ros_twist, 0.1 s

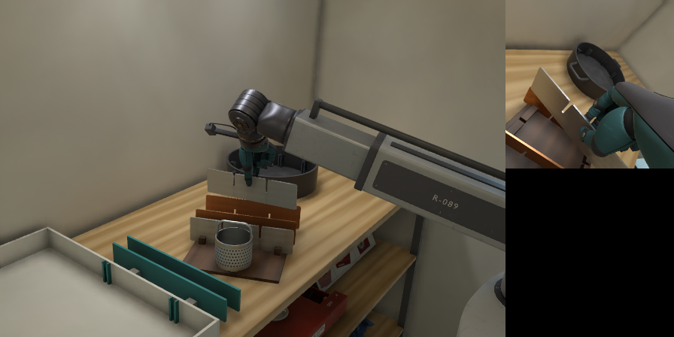R 675 138 144, -1 0 -100, 53 -85 0, 0, tips 17 43 121, 23 59 121, 6 53 122, -8 28 66, -17 30 58. Base. Camera -97 944 614, 64 -67 -37, -71 -70 4

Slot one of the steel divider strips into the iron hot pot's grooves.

twist: {linear: {x: 0.000, y: 0.000, z: 0.000}, angular: {x: 0.00, y: 0.00, z: 0.00}}
gripper: {position: 0.000}
thumb: {thumb_x: 0.000, thumb_y: 0.000, thumb_z: 0.000}
index: {index_x: 0.000, index_y: 0.000, index_z: 0.000}
middle: {middle_x: 0.000, middle_y: 0.000, middle_z: 0.000}
ring: {ring_x: 0.000, ring_y: 0.000, ring_z: 0.000}
little: {little_x: 0.000, little_y: 0.000, little_z: 0.000}
cmd_vel: {linear: {x: 0.000, y: 0.000}, angular: {z: 0.00}}
